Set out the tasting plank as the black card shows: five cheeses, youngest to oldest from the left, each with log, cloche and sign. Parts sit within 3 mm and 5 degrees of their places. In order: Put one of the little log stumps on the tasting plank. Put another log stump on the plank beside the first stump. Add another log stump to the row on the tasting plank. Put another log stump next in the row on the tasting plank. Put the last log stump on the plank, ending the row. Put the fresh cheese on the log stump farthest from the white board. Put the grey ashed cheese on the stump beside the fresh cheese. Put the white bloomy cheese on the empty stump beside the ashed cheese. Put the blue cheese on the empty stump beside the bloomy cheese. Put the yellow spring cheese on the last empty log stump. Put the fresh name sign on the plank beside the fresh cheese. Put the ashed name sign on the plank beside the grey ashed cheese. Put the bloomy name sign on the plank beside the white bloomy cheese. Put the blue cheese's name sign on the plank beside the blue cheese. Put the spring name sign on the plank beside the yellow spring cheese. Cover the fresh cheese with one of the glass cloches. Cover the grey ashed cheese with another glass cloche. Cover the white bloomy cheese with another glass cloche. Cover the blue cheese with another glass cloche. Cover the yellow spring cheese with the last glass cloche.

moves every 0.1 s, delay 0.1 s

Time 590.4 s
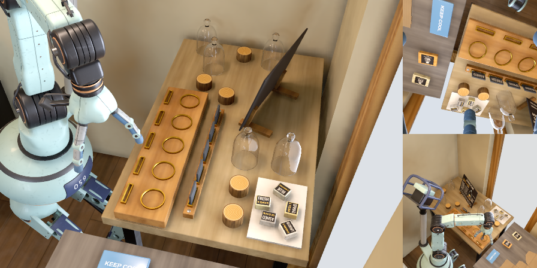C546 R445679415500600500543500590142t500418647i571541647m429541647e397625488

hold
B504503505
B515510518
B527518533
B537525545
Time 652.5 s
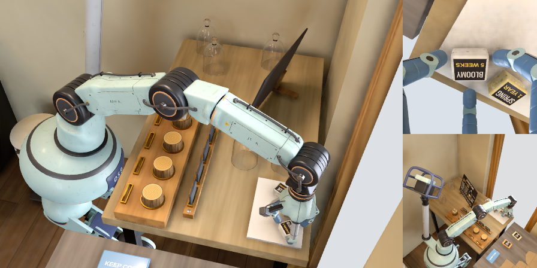C546 R557748404500600500517500599058t500463646i532518646m468518646e485675451

hold
Rt500511500i490495500m510495500
hold
Rt500511500i490494500m510494500
Rt500499500i500499500m507496500
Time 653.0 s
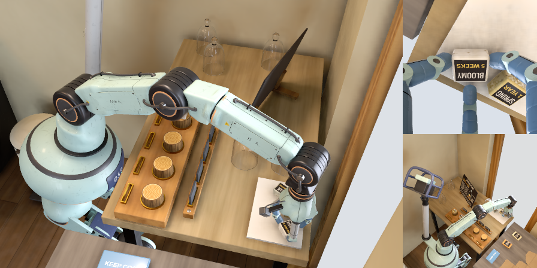C546 R557748404500600500517500599043t500471647i526517647m475514646e485675451

Rt500502499i496495498m502499499
Rt500506497i492493496m504498497
Rt500510497i489492495m506496496
hold
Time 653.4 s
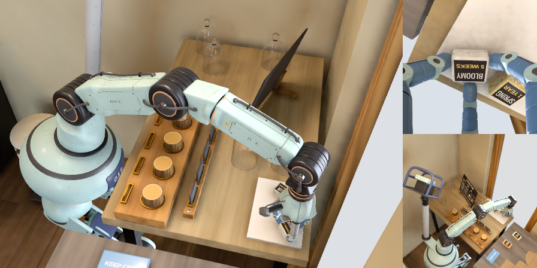C546 R558748404500600500517500599037t500471646i524517646m482510644e485675451

R500495500t500510497i491490496m504497498
R499485501m503499499
R494478505i492489496
R486476512500501500500
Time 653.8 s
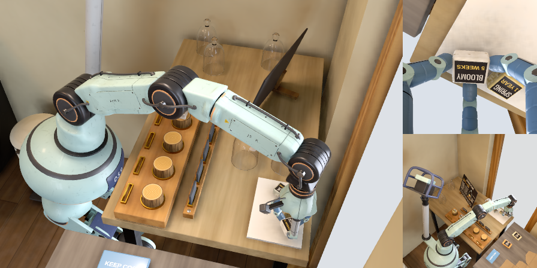C546 R557744404500600500517500599035t500472646i523517646m484509643e485674451

R477477520500504500500i492488496
R468481529501506500500
R461485535501507500500
R456489539500509500500
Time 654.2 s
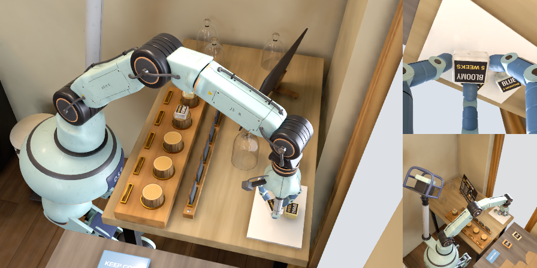C546 R543734416501600500525500597035t500472646i524517646m484509643e472651462

R454492542500511501500i492487496m501499499
R454493542501512501500
R454494541501512501500
R453494541501512501500
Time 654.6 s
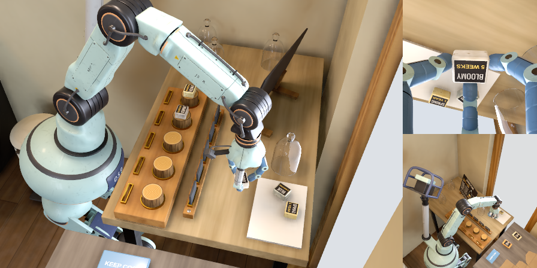C546 R525731433501600500540500592035t500472646i524516646m484509643e458638473

R453494542500513501500
R453494543500513501500
R454494542501512501500
R454494541501511501500
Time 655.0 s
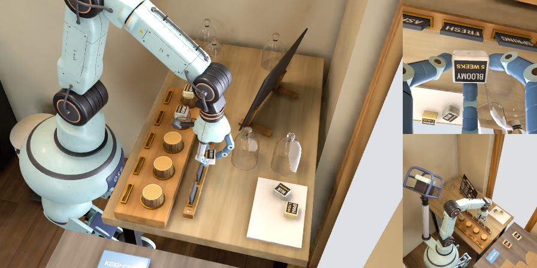C546 R505729451501600499556500583035t500472646i525516646m484509643e437627486

R456494540501510501500i492487496m500499501
R460495536501508501500
R468499529501505501500
R478505520501503501500m502499499
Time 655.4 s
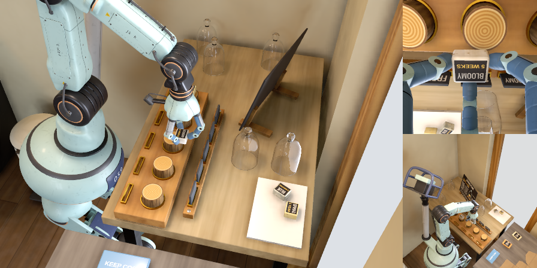C546 R485727469502600499567500574035t500472646i525515647m484509644e411624496

R488506511501502501500
R496503505501501501500
hold
hold
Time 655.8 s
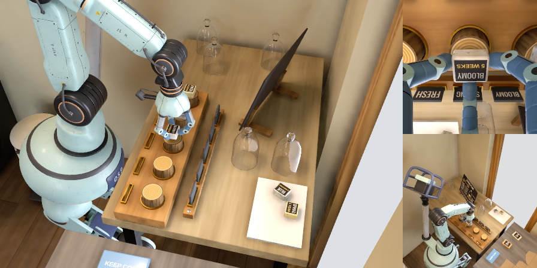C546 R481729473501600500569500573035t500472646i526515647m485509643e409624497

hold
R500503499
R500506499500501501500
R500506499
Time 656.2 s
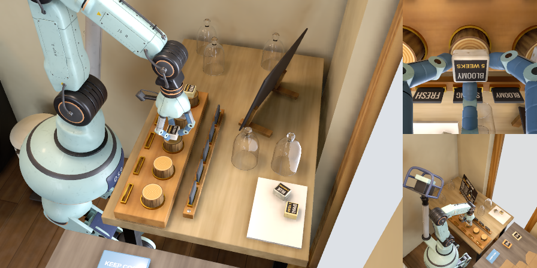C546 R481730472500600500569500572035t500472646i526515647m485509643e410624496

R500506499
R500505500
R500503500
R500502500i490488495m500499500
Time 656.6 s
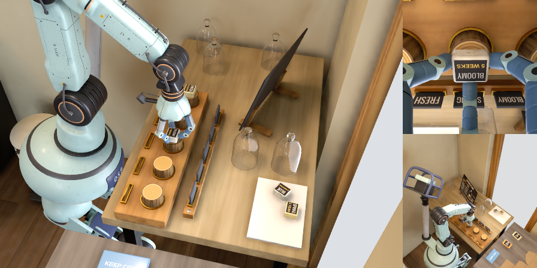C546 R481732472500600500569500572035t500472646i526515647m485509643e411624496

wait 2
Rt500505499i495494498m501500500
Rt500501500i500500501m501500500
Rt500498500i502501500m498501500
Rt500496500i504502500m496502500
Rt500491499i507503499m488507501
Rt500492500m487508502
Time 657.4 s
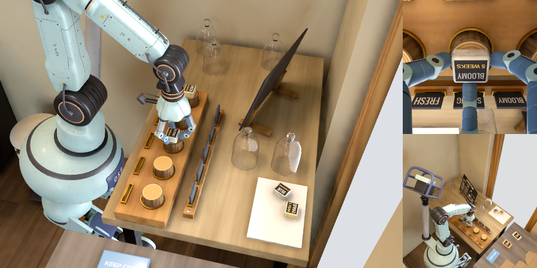C546 R481732472500600500569500572045t500467646i530518647m480511644e411624496

Rt500496500i503501500m489507502
Rm493504502
R501495500
R501487499
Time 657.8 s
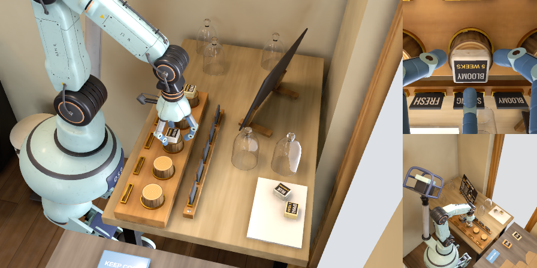C546 R481732472500600500569500572058t500462646i533519647m470518646e411624496

R505482497500501500500
R513480493500504500500
R523482488500510500500
R533486483500517500500
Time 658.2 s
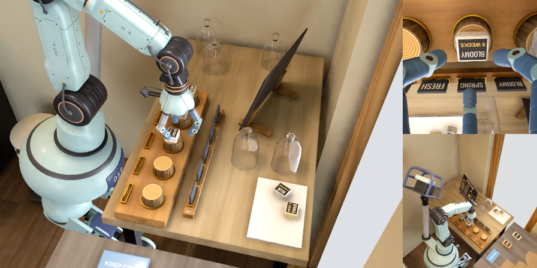C546 R487723469500600500575500566058t500463646i533519647m469518646e413624496

R540491479500524500500
R545495476500530500500
R546497475500533500500
R544499476499534500500
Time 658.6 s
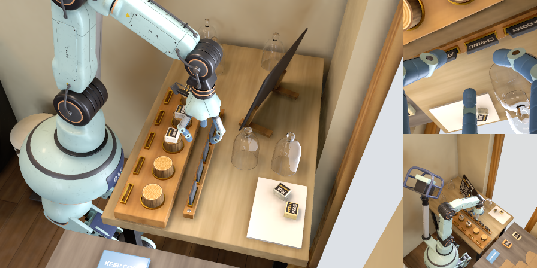C546 R506720459499600501596501528058t500463646i533519647m469518646e432626489

R541500478499535500500
R539501479499535499500
R539501479499535499500
R539500479500535499500
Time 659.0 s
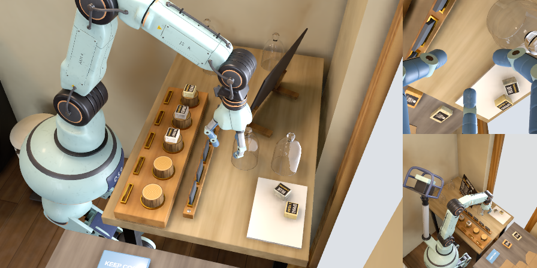C546 R524720449499600500597501475058t500463646i533519647m469518646e448632482

R538501480500534499500
R536503481499531499500
R533505482499528500500
R531508483500526500500
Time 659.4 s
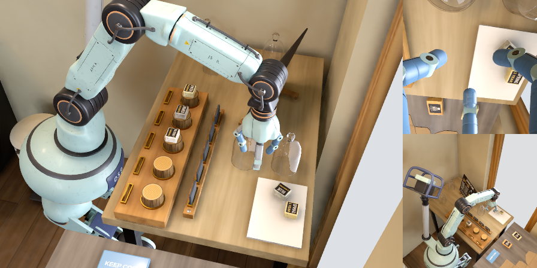C546 R540721440499600501574501433058t500463646i533519647m469518646e463641475

R528512485499524499500
R525516486499522499500
R522522488500520499500
R518529490500518499500
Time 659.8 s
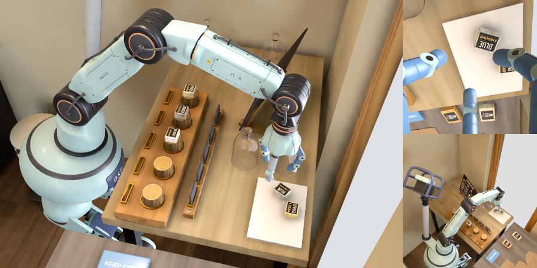C546 R551729434499600501547501412058t500463646i533519647m469518646e474650469

R513530494499516499500
R507527497499512500500
R502519499500507500500
hold
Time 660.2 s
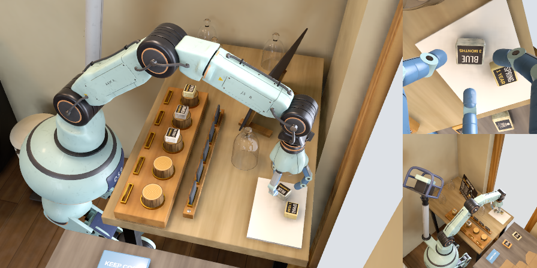C546 R555740432499600501530501404058t500463646i533519647m469518646e479656467

hold
hold
R500500500
R500501500
R500505499499501500500
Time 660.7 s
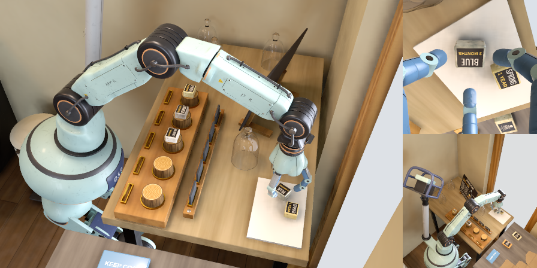C546 R555740432500600501529501404058t500463646i533519647m469518646e478656467

R500510499
R500513500500500499500
R500513500
R500510499
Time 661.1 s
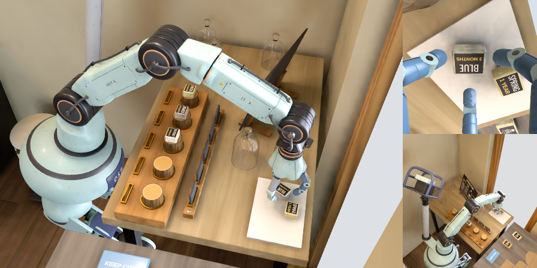C546 R555746432500600500529500404058t500463646i533519647m469518646e479657467

R500507500
R500504500
hold
hold
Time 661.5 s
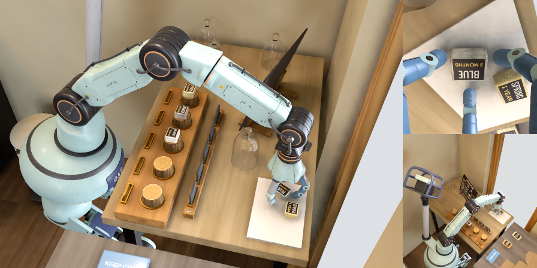C546 R555748432500600500529500404058t500463646i533519647m469518646e480657466

Rt500505500i495497500m505497500
Rt500511500i489494500m510494500
Rt500511500i489494500m510494500
Rt500512500i489494500m510494500
Rt500501499i498497498m501499499
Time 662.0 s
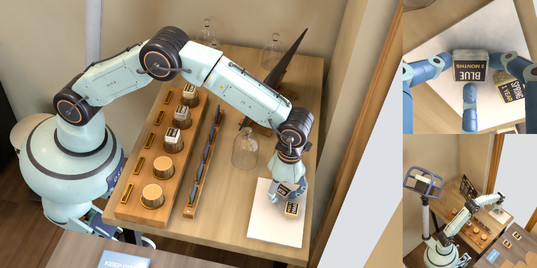C546 R555747432500600500529500404040t500471647i525517648m479512647e480657466

Rt500504498i494493496m503498498
Rt500507496i490490494m506497496
hold
R500499500t500511497i490490496m506497498
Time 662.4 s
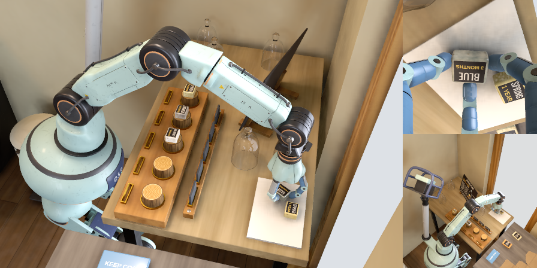C546 R555748432500600500529500404035t500471646i523516646m483510644e480657466

R498492501500499500500i491489496
R495485501500497500500t500510497m503498499
R483483503500492500500i491488496
R471484506500484500500t500507498i494490497m499500500
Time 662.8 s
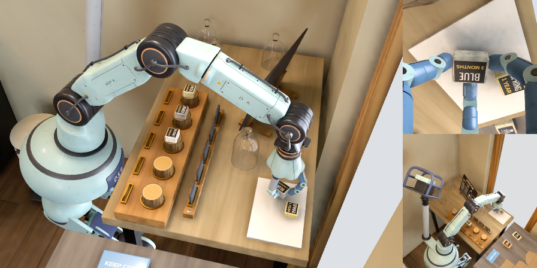C546 R552743432500600500534500406035t500471647i524516646m484510644e476653468

R460484509500475500500i494489497m500499500
R454486510500469501500t500508497i492489496m501499499
R454488509500466501500t500510497i491488496m503498499
R455489509500464501500t500511496i491488495m504498498
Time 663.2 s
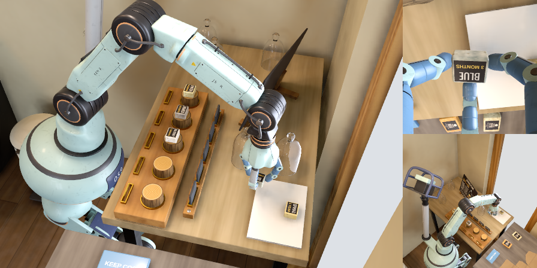C546 R533736436501600500571499430035t500471647i524516647m484509644e461639474

R457490509500463501500t500510496
R459490508500463501500i491487495m502498499
R460490508500463501500
R460489508501463501500
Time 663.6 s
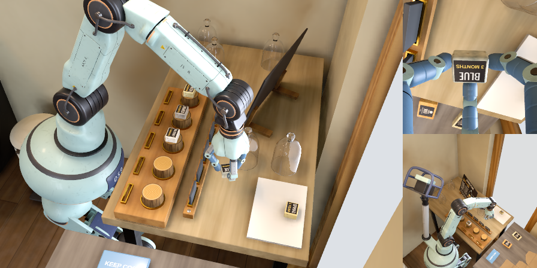C546 R517733440501600499596499472035t500471646i524515647m484509644e450633479

R459489508501464501500
R459490509500464501500
R456490509500463501500
R454490509500464501500
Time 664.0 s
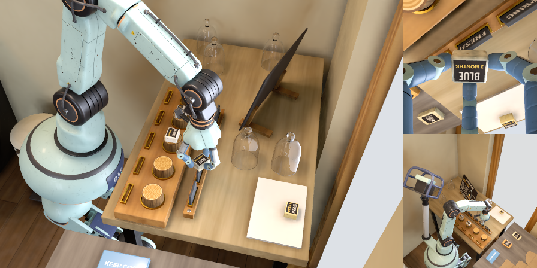C546 R498728444501600500596499527035t500471646i525515647m484509644e436627486

R455492509500469501500
R458497509500473501500
R469505507500481501500i491487495m501499500
R480510504500488501500
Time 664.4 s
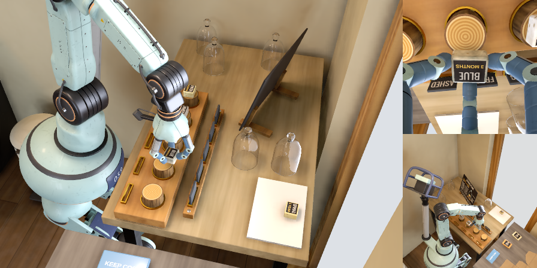C546 R479726448501600500575500566035t500471646i525515647m484509644e421624497

R492507501500494501500
R498502500
hold
hold
R499503499
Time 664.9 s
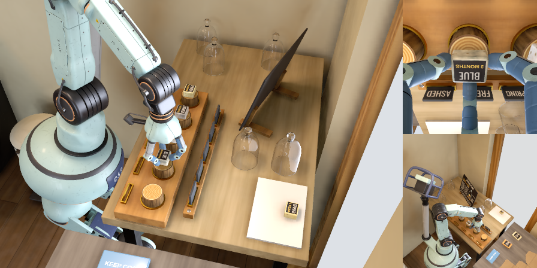C546 R476728448500600500569500572035t500471646i525515647m484509644e419624500

R498506499500499500500
R499507500
R500506500500499500500
R500505500
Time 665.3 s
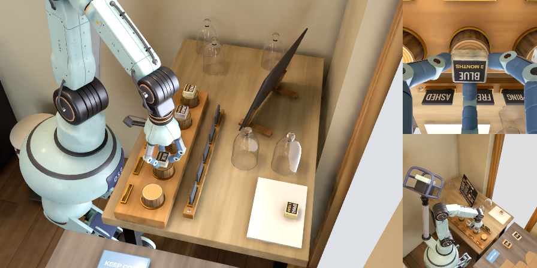C546 R475731448500600500569500573035t500471646i525515647m484509644e420624499

R500504500
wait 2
Rt500508498i492492497
Rt500503499i498497499m500499500
Rt500499500i501500500m499501500
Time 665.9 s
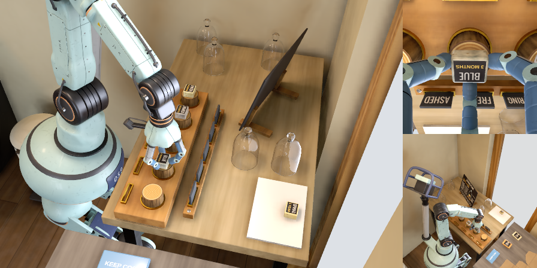C546 R475732448500600500568500573035t500471646i525515647m484509644e420624498

Rt500497500i503501500m497502500
Rt500495500i504502500m495503500
Rt500492500i507503500m488507502
Rt500494500i505502500m488507502
Rt500499500i503501500
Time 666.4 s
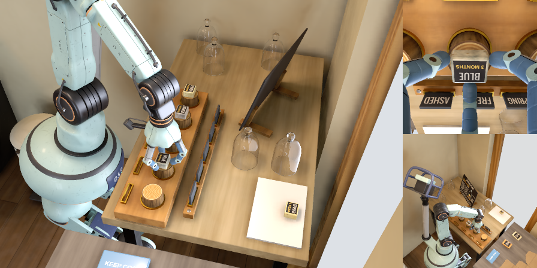C546 R475732448500600500568500573047t500465647i529518647m479512645e420624498

R500499500m495503501
R501492500
R503485499
R509483497m499501500
